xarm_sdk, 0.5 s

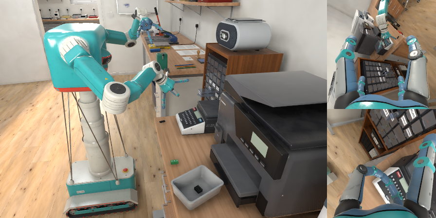R 501 -234 118, 63 21 -75, 31 -95 0, 0, tips 0 -5 112, 96 0 109, 0 5 112, -96 0 108. L 399 89 394, 15 -88 -44, -97 -6 -22, 126, tips 0 73 123, 73 0 123, 0 -73 123, -73 0 123. Camera 267 -1252 578, 14 88 -46, 99 -16 0
right.set_servo_cartesian([501.3, -234.0, 117.9, 180.0, -41.5, 18.4])
right.set_gripper_position(0)
right.move_thumb(0.0, -5.1, 112.0)
right.move_index(96.1, 0.0, 108.7)
right.move_middle(0.0, 5.3, 112.1)
right.move_ring(-96.3, 0.0, 108.3)
left.set_servo_cartesian([398.8, 88.7, 393.6, -153.1, -60.2, -110.4])
left.set_gripper_position(850)
left.move_thumb(0.0, 72.7, 123.1)
left.move_index(72.8, 0.0, 123.1)
left.move_middle(0.0, -72.8, 123.1)
left.move_ring(-72.8, 0.0, 123.1)

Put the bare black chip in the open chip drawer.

right.set_servo_cartesian([459.9, -257.8, 109.6, 180.2, -40.2, 16.4])
right.set_gripper_position(225)
right.move_thumb(0.0, -24.9, 112.1)
right.move_index(96.0, 0.0, 108.7)
right.move_middle(0.0, 25.2, 110.8)
right.move_ring(-95.0, 0.0, 110.0)
left.set_servo_cartesian([399.1, 88.8, 393.5, -153.0, -60.2, -110.5])
